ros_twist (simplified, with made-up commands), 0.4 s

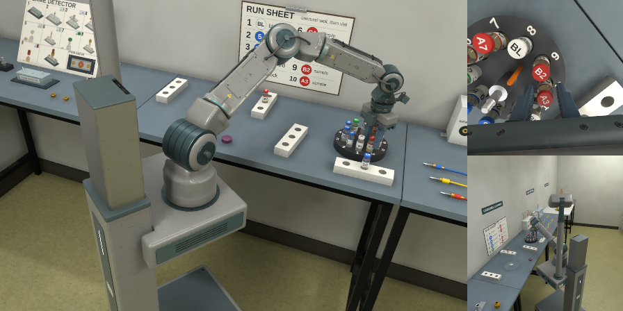R 671 -124 913, 0 0 -100, -10 -99 0, 33. Base. Camera -390 -806 1651, 49 66 -57, 82 -56 5

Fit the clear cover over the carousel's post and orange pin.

twist: {linear: {x: -0.001, y: -0.002, z: 0.054}, angular: {x: 0.00, y: 0.00, z: 0.00}}
gripper: {position: 0.034}
cmd_vel: {linear: {x: 0.000, y: 0.000}, angular: {z: 0.000}}
